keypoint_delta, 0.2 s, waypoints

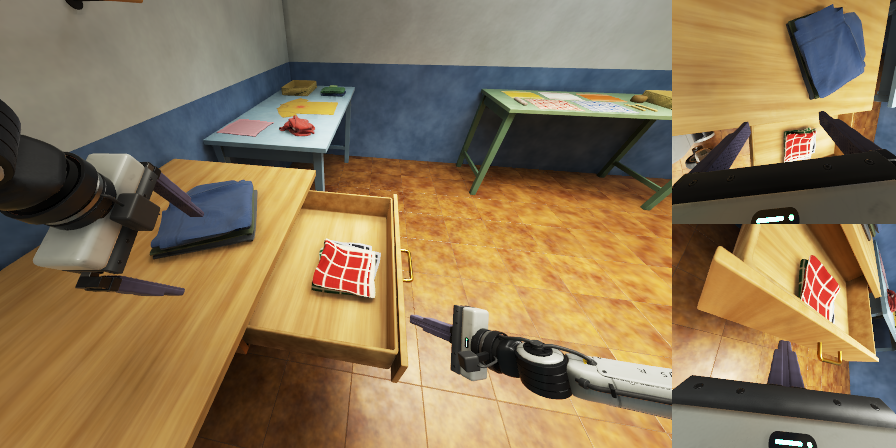R 209 575 265, -44 66 60, 14 -62 78, 0. L -259 287 255, 0 91 42, 0 -42 91, 128. Base. Head 0 42. Camera 1288, 0 67 74, 100 0 0

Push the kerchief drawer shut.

R494500501 L500500500 B500500500
